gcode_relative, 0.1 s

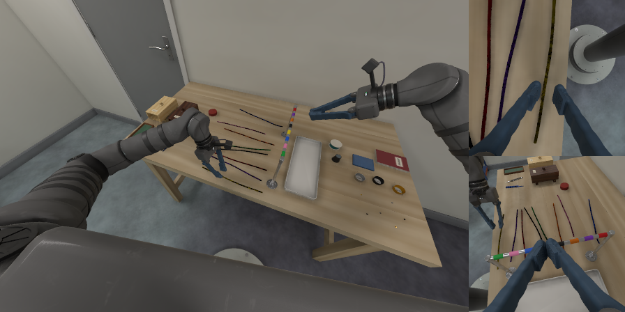R 571 -182 287, 29 74 -61, 95 -30 8, 0. L 439 131 46, -10 -30 -95, -95 30 1, 20. Camera 94 13 619, 60 10 -79, 17 -99 0

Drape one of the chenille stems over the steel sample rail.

T2 G91 G1 X1.3 Y1.2 Z-8.1 A0.0 B0.0 C-0.3 S20.4
